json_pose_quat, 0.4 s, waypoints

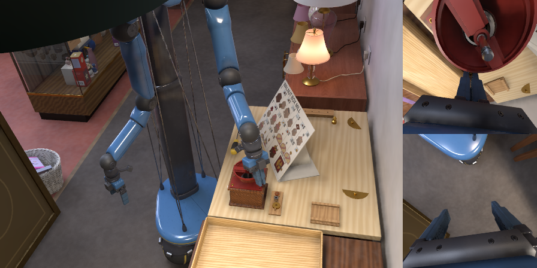R 132 -449 726, 0 0 -100, 98 22 0, 94. L 646 2 951, 27 1 -96, 3 100 1, 8. Base. Camera 1556 -715 2111, -70 37 -61, 53 84 -10
{"right": {"position": [0.132, -0.449, 0.726], "rotation": [0.001, 0.624, 0.781, -0.001], "gripper": 0.094}, "left": {"position": [0.646, 0.002, 0.951], "rotation": [0.135, 0.014, 0.991, 0.005], "gripper": 0.008}, "base": [0.000, 0.000, 0.000]}

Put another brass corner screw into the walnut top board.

{"left": {"position": [0.647, 0.001, 0.945], "gripper": 0.000}}
